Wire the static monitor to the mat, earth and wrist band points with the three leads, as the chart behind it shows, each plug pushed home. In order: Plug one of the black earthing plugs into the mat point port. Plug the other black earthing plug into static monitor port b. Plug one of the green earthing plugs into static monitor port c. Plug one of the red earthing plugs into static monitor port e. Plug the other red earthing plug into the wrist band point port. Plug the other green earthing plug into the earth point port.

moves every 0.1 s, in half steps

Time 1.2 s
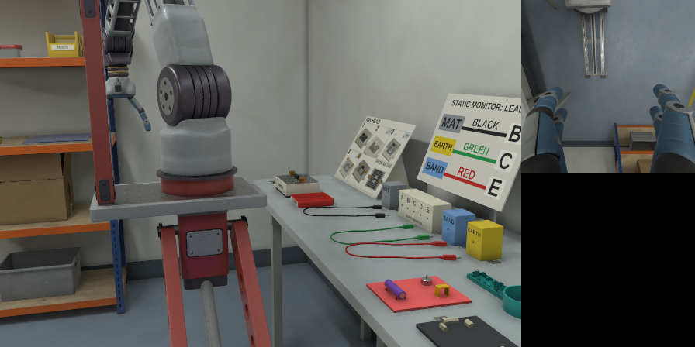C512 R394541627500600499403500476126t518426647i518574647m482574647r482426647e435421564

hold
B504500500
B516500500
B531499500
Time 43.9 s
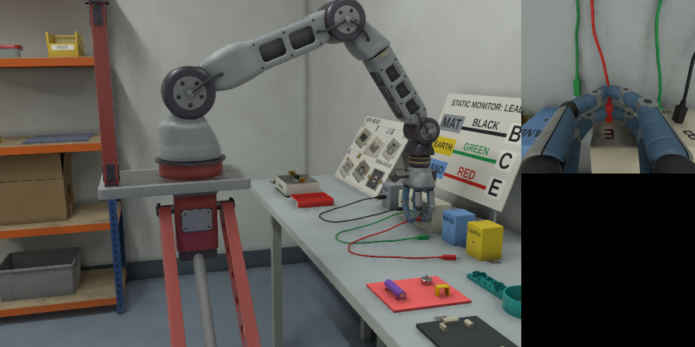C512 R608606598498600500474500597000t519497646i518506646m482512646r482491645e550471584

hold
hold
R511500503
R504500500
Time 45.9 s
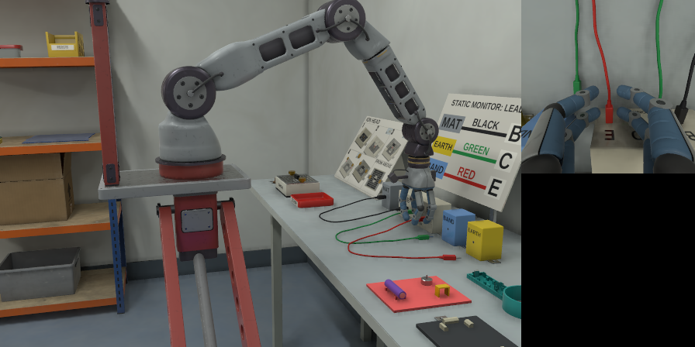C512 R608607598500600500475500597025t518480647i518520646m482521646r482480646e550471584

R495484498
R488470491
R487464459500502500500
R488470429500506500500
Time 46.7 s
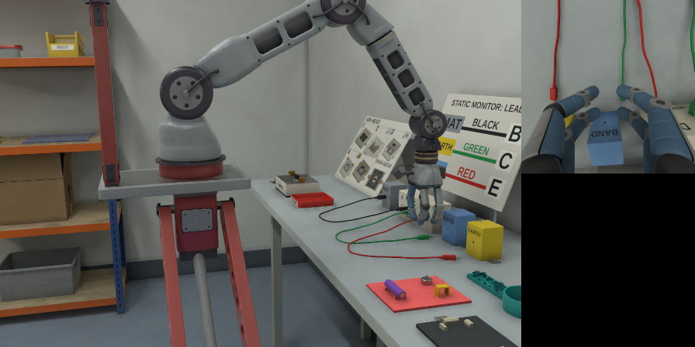C512 R606599575500600501487499599024t518480647i518520646m482521646r482480646e548462567

R502506392500526500500
R501510394500526500500
R502522412500522500500
R501532436500518500500
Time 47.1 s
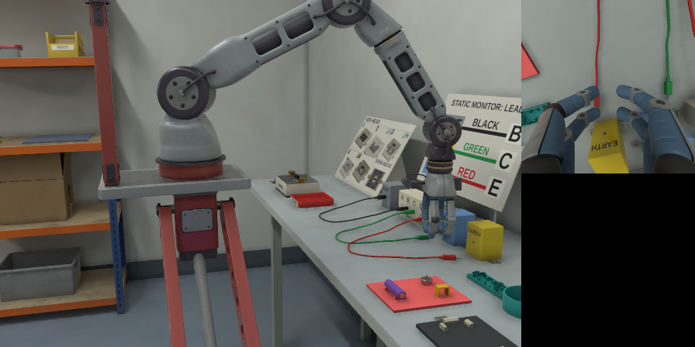C512 R607602550500600501508499600024t518480647i518520646m482521646r482480646e549464554

R501534465
R499528487
R502516499497500499500
hold
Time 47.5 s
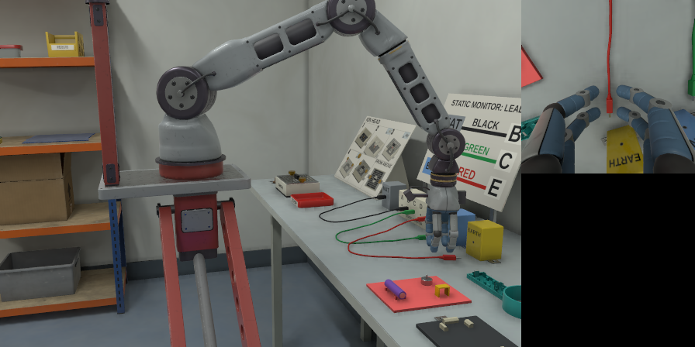C512 R607608545500600500512500599024t518480647i518520646m482521646r482480646e551469551

hold
hold
R501510502
R504520503
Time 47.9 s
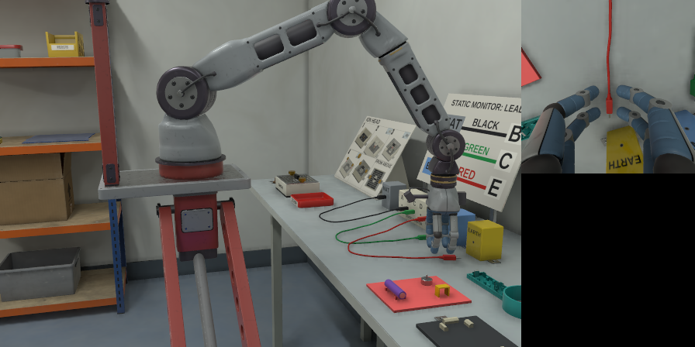C512 R607609546500600500512500599024t518480647i518520646m482521646r482480646e551470551

R504526503
R501526502
R500522500
R500514500
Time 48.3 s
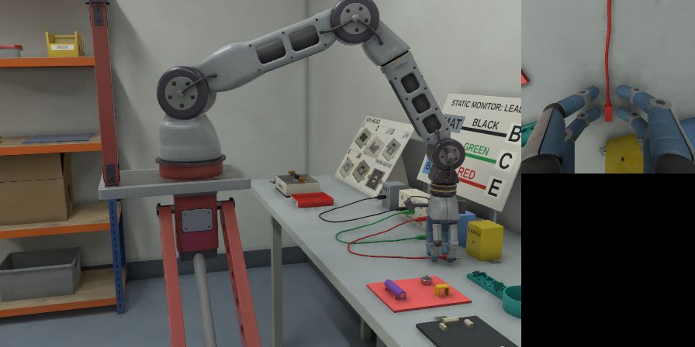C512 R607614546500600500512500599024t518480647i518520646m482521646r482480646e553474551

R500506500
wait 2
Rt500503500i500497500m500498500r500503500
Rt500505500i500496500m500496500r500504500
Rr500504500
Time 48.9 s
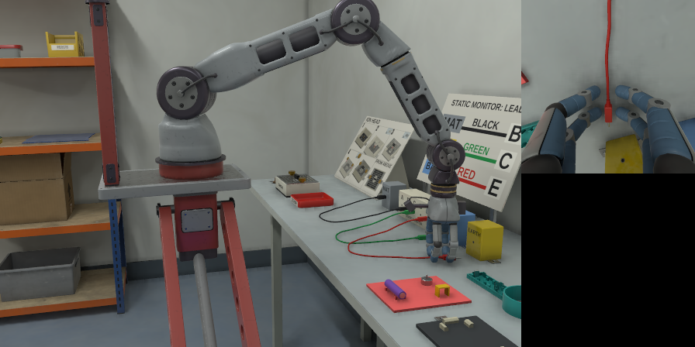C512 R607615546500600500512500599018t518483647i518517646m482518646r482483646e553474551

Rt500505500i500496500m500496500r500504500
Rt500505500i500496500m500496500r500504500
Rt500505500i500496500m500496500r500504500
Rt500505500i500496500m500496500r500505500
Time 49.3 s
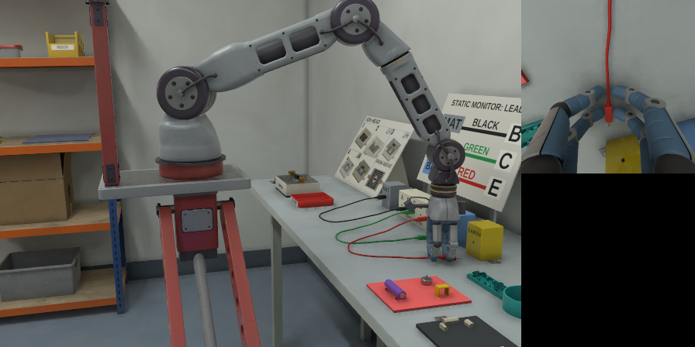C512 R607614546500600500512500599010t518487647i518513646m482514646r482487646e553474551

Rt500505500i500496500m500496500r500505500
Rt500505500i500496500m500501500r500499500
Rt500505500i500496501r500499500
R500504500t500505500i500496501
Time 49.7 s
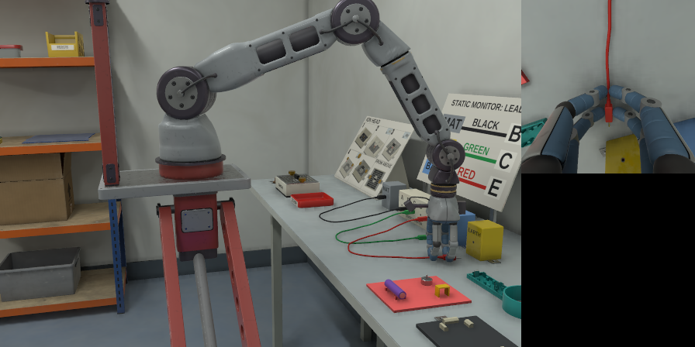C512 R608614546500600500512500599001t519492647i518509647m482515647r482487647e553474551

Rt500506500i500495500
Rt500507499i500493499
hold
Rt500504498i500496498r500501499
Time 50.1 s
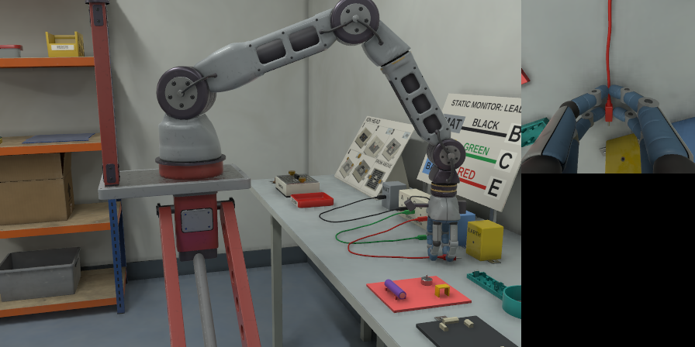C512 R608614546500600500512500599000t519494648i518509648m482515646r482487647e553474551

Rt500521488i500472484m500476488r500525487
Rt500535475i500454463m500456470r500544468
Rt500543462i500445442m500448451r500552450
Rt500541463i500447444m500448452r500550451
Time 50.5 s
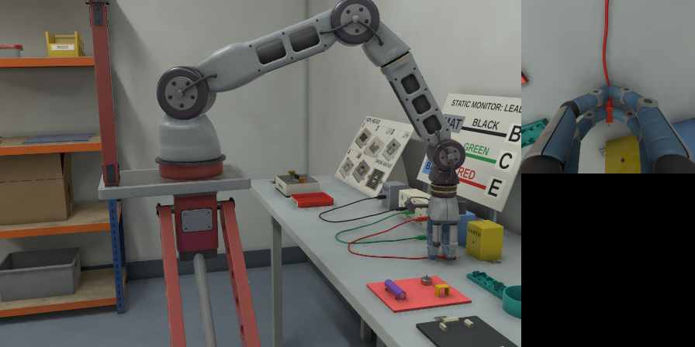C512 R608615546500600500512500599000t519497646i518506646m482512645r482492645e553474551

Rt500541464m500448453r500550452
hold
Ri500447446r500549453
hold
R500496500
R500486500
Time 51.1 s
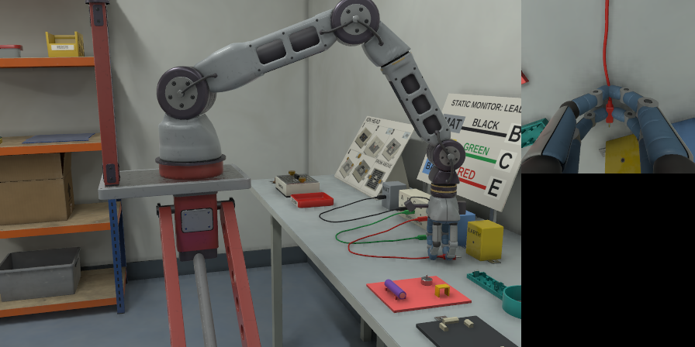C512 R608614546500600500512500599000t519497646i518506646m482512645r482492645e553474551

R499472507500496500500
R498460522500490500500
R497462540500482500500
R496478555501476502500
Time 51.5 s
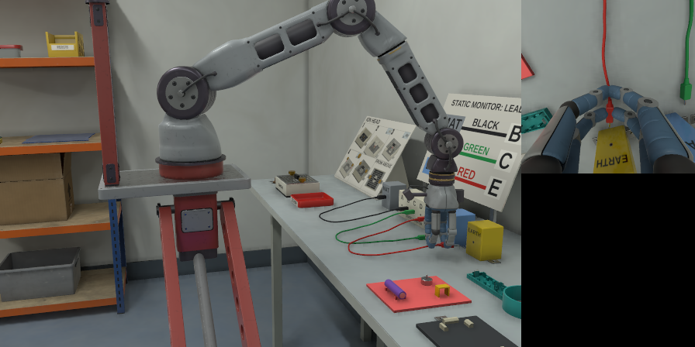C512 R607607551500600500505500600000t519497646i518506646m482512645r482492645e551468554

R496492564501470502500
R497498565499468503500
R501500564499470503500
R502502558501474502500
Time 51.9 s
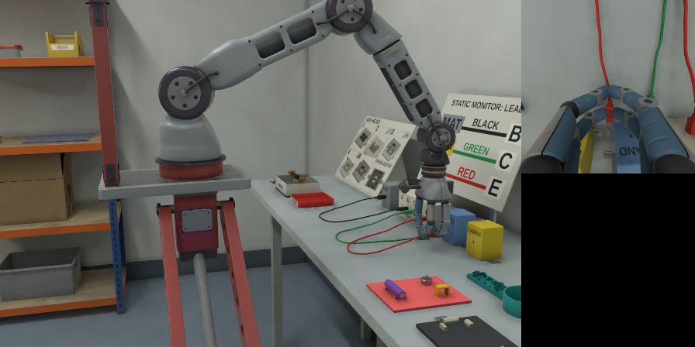C512 R606606563498600499485500599000t519497646i518506646m482512645r482492645e551468563

R506502545500482500500
R511502528500492500500
R511502512
hold
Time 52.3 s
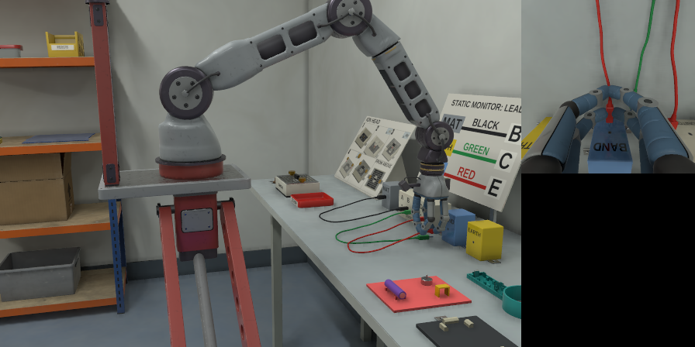C512 R608607571498600499474500597000t519497646i518506646m482512645r482492645e551469567

hold
R500500500
hold
R503500501501500497500
R508498502502500495500
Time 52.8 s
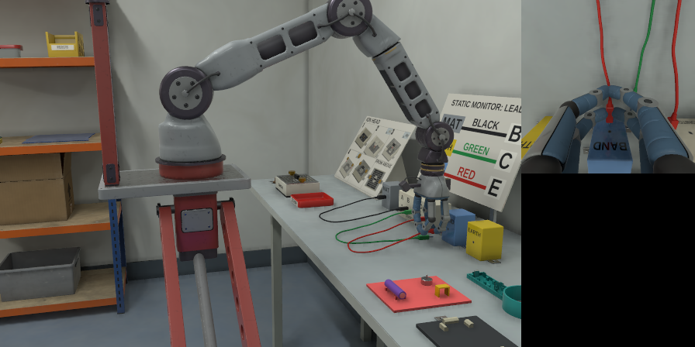C512 R609607571499600500474500597000t519497646i518506646m482512645r482492645e551469567

R511498503
R511500503
R511500503
R508500502
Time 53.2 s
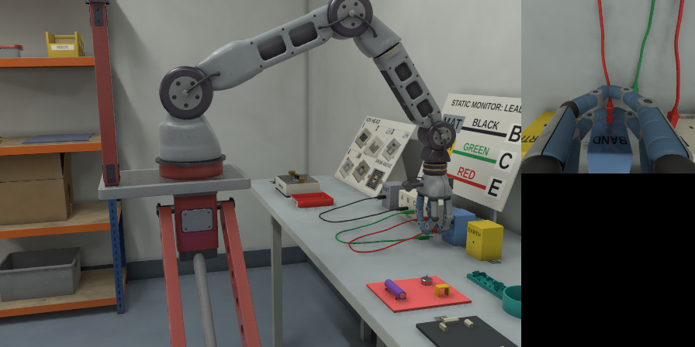C512 R611606572500600500474500597000t519497646i518506646m482512645r482492644e552470567

R505500502
R505500502
hold
hold
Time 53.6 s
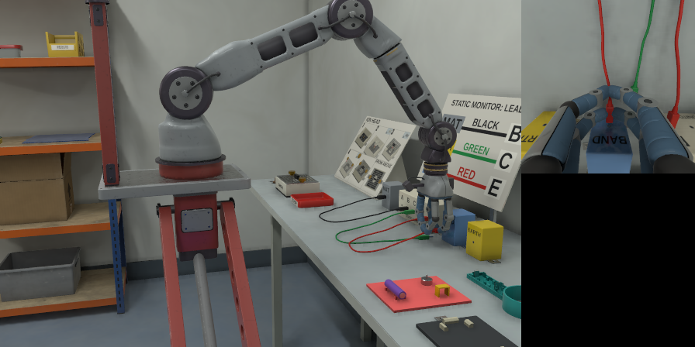C512 R611607572500600500474500597000t519497646i518506646m482512645r482492644e552470568

R510498501
R518498504
R523498504
R521500505
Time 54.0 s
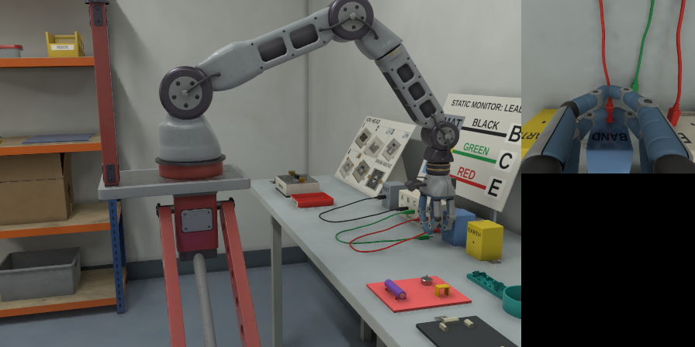C512 R613606572499600500474500597000t519497646i518506646m482512645r482492644e552471568

R523498505
R525498504
R520500503
hold
hold
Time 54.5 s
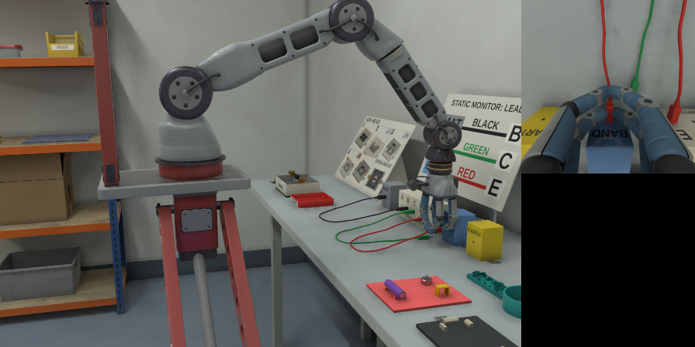C512 R614606573499600500474500597000t519497646i518506646m482512645r482492644e553472568

R511500503
R504500500
R500500500
R497500499
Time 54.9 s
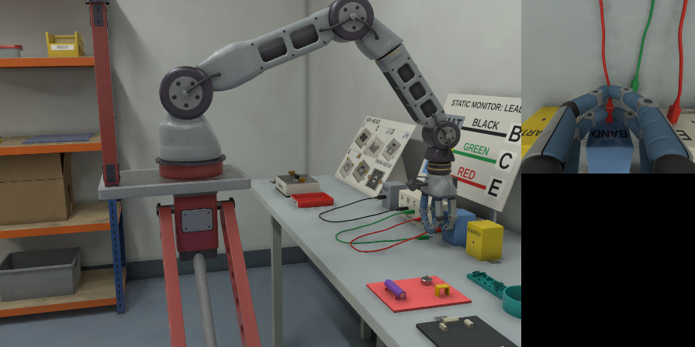C512 R614606573500600500474500597000t519497646i518506646m482512645r482492644e552472568

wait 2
Rt500541465i500448447m500448454r500549454
Rt500530476i500457464m500457469r500540469
Rt500505493i500485490m500482491r500514492
Rt500486500i500511500m500504501r500491502
Rt500484501i500516501m500508501r500488502
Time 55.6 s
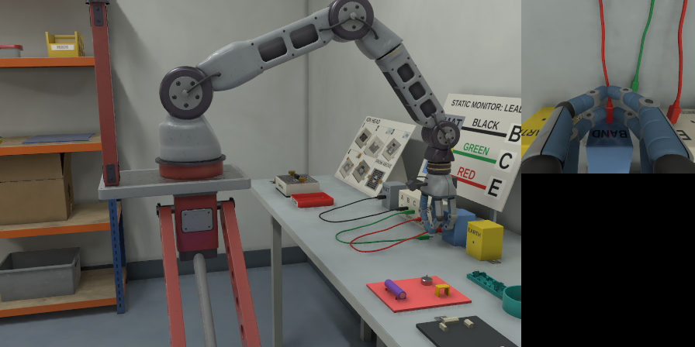C512 R614606573500600500474500597000t519493645i518506644m482513645r482489645e552471568

Rt500484502i500518502m500509501r500488502
Rt500493501i500511501m500506501r500493501
Rt500499500i500502500m500502500r500498500
Rm500499500
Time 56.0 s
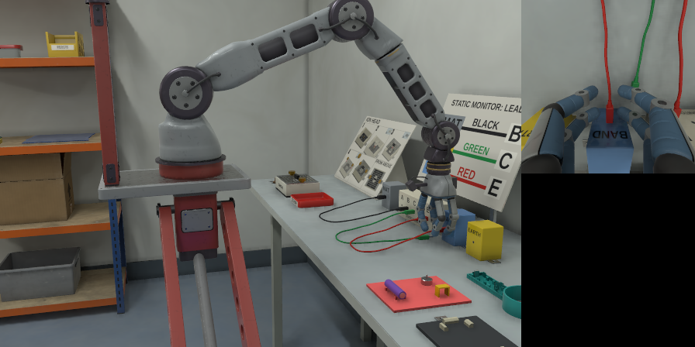C512 R614606573500600500474500597026t519479647i518521646m482521646r482479647e552471568

Rt500501500r500501500
Rt500501500
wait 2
R496488500
R489474501
R473468517500506500500
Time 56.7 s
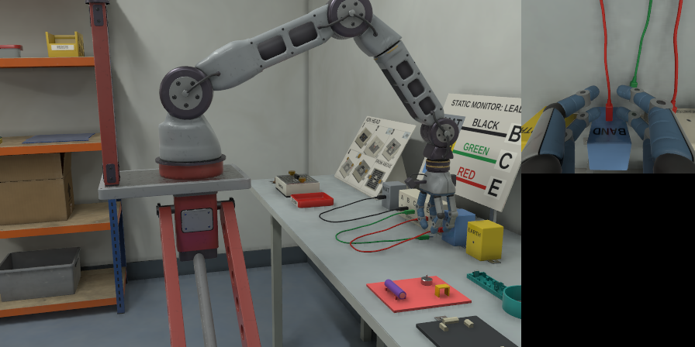C512 R613603573501600500474500597024t519480647i518520646m482520646r482480647e551469568

R460472536500512500500
R461490545500514500500
R467512543501512502500
R480524529501508502500
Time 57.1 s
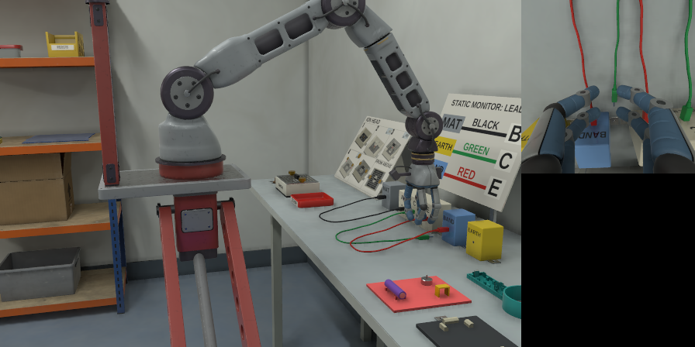C512 R605601581501600500483500599024t519480647i518520646m482520646r482480647e548463573

R492522514500506500500
R499514503
R500504500500500500500
hold
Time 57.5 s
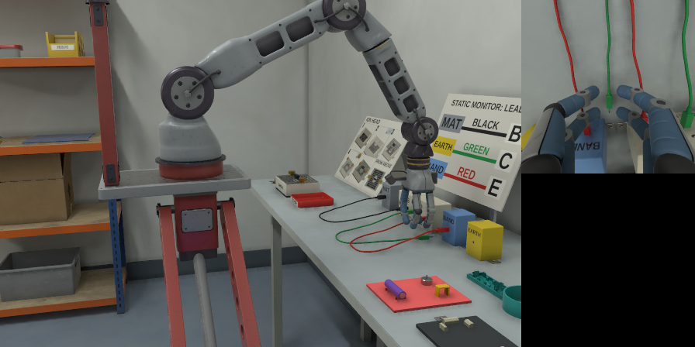C512 R603605582500600500486500599024t519480647i518520646m482520646r482480647e549465574

hold
R501514502
R501530502
R501540502
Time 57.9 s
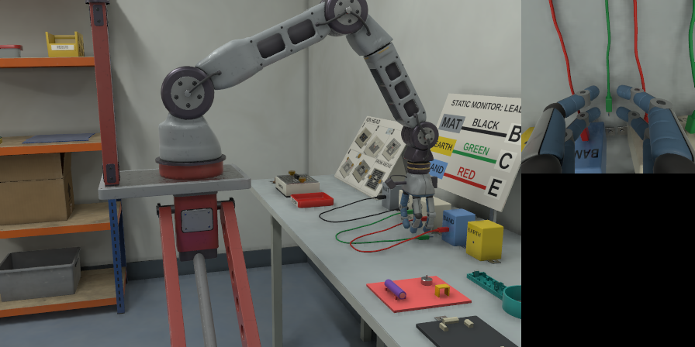C512 R603609583500600500486500599024t519480647i518520646m482520646r482480647e550467575

R500540500
R500532500
R500522500
R500514500
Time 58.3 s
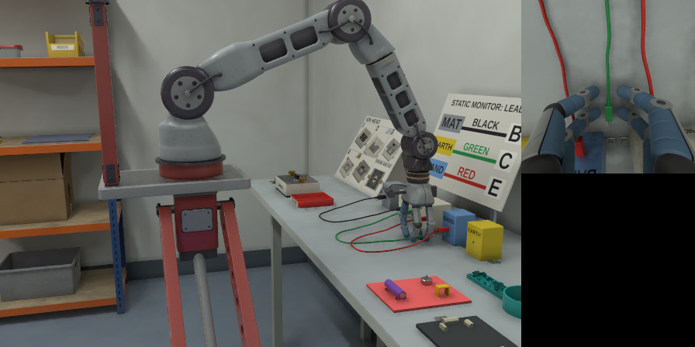C512 R604614583501600500486500599024t519480647i518520646m482520646r482480647e552472575

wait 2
Rt500502500m500499500r500502500
Rt500505500i500496500m500496500r500505500
hold
Rt500505500m500496500r500505500
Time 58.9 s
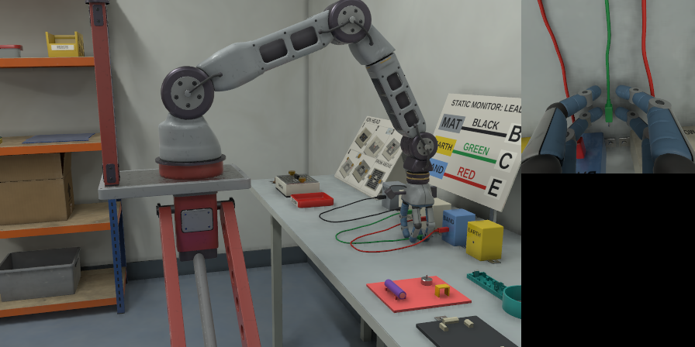C512 R604614583501600500486500599018t519484647i518518646m482517646r482484647e552472575

Rt500505500i500496500m500496500r500505500
Rt500505500i500496500m500496500r500505500
Rt500505500i500496500m500496500r500505500
Rt500505500i500496501m500501500r500501500
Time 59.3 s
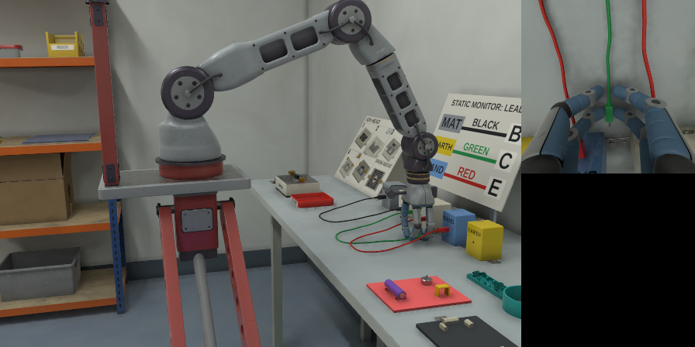C512 R604614583500600500486500599010t519488647i518514646m482514647r482488647e552473575

Rt500506500i500496501
Rt500506500i500495501
Rt500506500i500494500m500499500
Rt500506500i500494500m500499500
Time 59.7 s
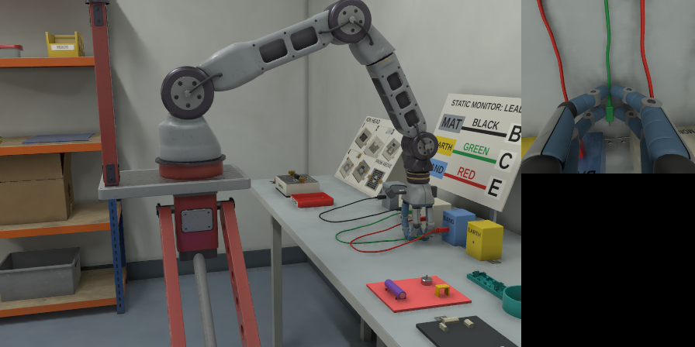C512 R604614583500600500486500599000t519494647i518510647m482516647r482488647e552473575

Rt500506499i500493499
Ri500492499
Rt500511495i500485494m500488496r500512495
Rt500528482i500462475m500465479r500535478
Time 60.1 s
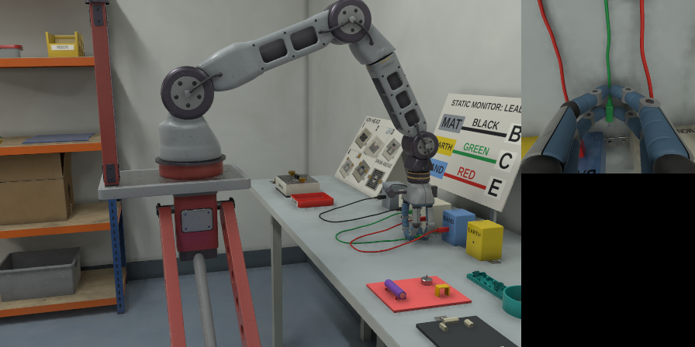C512 R604614583500600500486500599000t519495648i518510648m482514647r482490647e552472575

Rt500540467i500448452m500450458r500549457
Rt500542462i500446444m500447450r500552449
Ri500448446m500447451r500551450
hold
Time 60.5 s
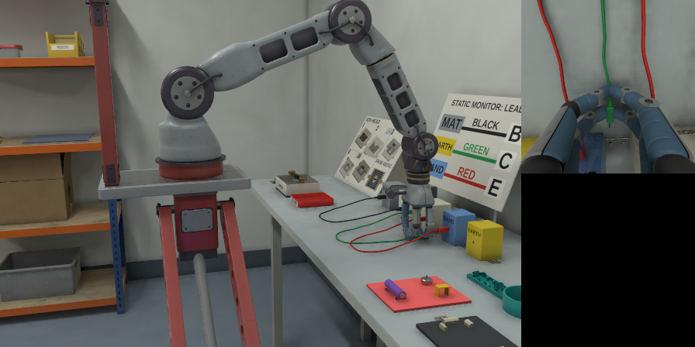C512 R604615583500600500486500599000t519498646i518507646m482513646r482492645e552473575

Rr500550451
Rt500541464
hold
R500502500
R500488500
R499470498
R500444496
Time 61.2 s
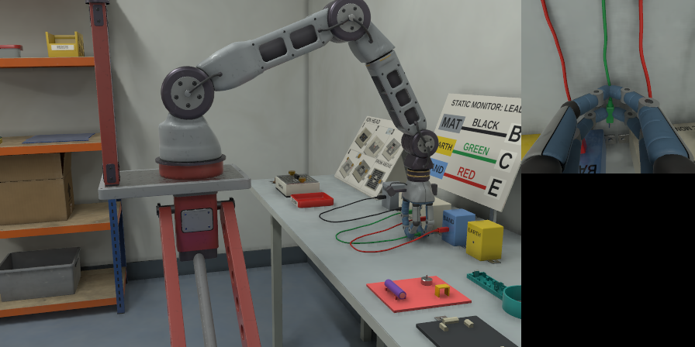C512 R604612583500600500486500599000t519498646i518507646m482513646r482492645e551470575

R504426486500498500500
R511440453499496503500
R519470419499492503500
R525490400501492502500
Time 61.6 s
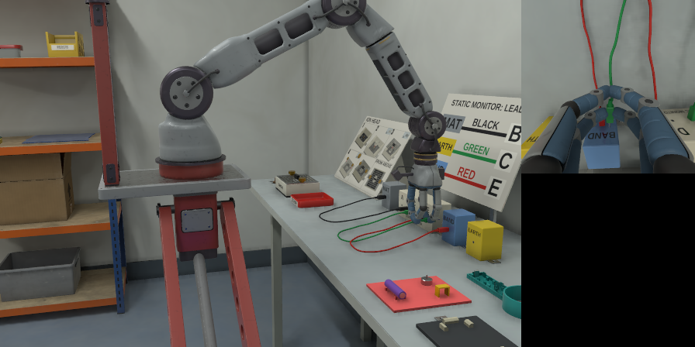C512 R605600576500600500483500599000t519498647i518507646m482513646r482492645e548463568

R525496397500492500500
R526500399498490501500
R525504404498490501500
R521518422498494501500
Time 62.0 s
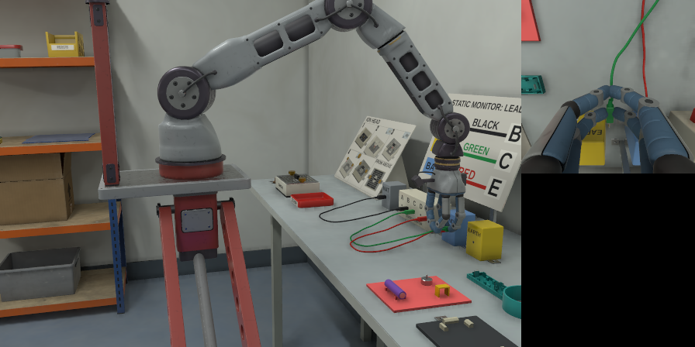C512 R612600551499600500476500597000t519498647i518507646m482513646r482492645e550466555

R514530447498496501500
R509532475
R504526491
R503516501
